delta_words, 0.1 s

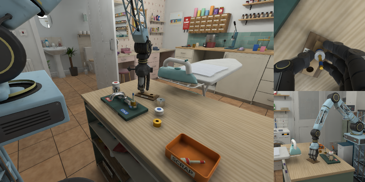R 38 336 811, 1 100 6, 20 -6 98, 22, tips 0 -23 176, 30 17 177, 0 22 179, -30 17 178. Camera 386, 0 40 92, 100 1 0

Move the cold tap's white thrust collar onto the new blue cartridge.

R right 0 open 8t500492503i500517505m500506502r500516504
